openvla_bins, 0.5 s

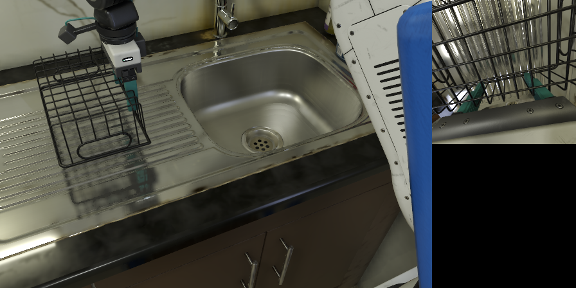R -179 -106 819, -3 71 70, -42 -65 64, 84. Camera 1428, 4 -71 -70

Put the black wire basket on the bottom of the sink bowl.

186 124 135 126 167 167 171
